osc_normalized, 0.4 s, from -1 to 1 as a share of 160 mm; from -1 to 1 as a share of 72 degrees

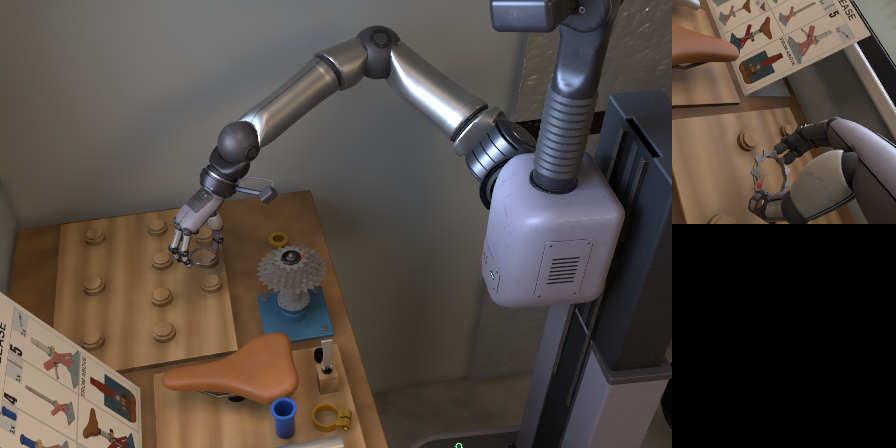R 584 -131 139, 3 1 -100, 85 53 3, 43, tips 13 12 105, 20 68 105, 5 67 105, -8 35 51. Base. Camera 466 861 1044, -8 -75 -65, -99 12 -1

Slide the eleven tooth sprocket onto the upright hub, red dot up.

[-0.405, 0.109, 0.180, -0.006, -0.005, -0.031, 0.29, 0.000, 0.000, 0.000, 0.000, 0.000, 0.000, 0.000, 0.000, 0.000, 0.000, 0.000, 0.000, 0.000, 0.000, 0.000]
